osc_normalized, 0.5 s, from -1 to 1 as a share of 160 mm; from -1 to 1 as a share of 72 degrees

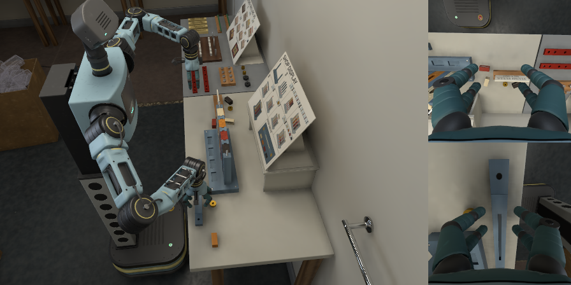R 330 -237 44, -1 0 -100, -100 4 1, 45, tips 19 -30 131, 19 31 131, -19 31 131, -19 -31 131. L 359 320 238, -1 0 -100, 0 100 0, 69, tips 18 43 131, 19 -43 131, -19 -43 131, -19 43 131. Base. Camera 369 -977 1180, 4 68 -73, 99 -10 -4

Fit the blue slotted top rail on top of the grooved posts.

[0.001, -0.002, -0.119, 0.000, 0.000, 0.000, 0.18, 0.000, 0.000, 0.000, 0.000, 0.000, 0.000, 0.000, 0.000, 0.000, 0.000, 0.000, 0.000, 0.000, 0.000, 0.000, 0.000, 0.000, 0.000, -0.24, 0.000, 0.000, 0.000, 0.000, 0.000, 0.000, 0.000, 0.000, 0.000, 0.000, 0.000, 0.000, 0.000, 0.000, 0.000]
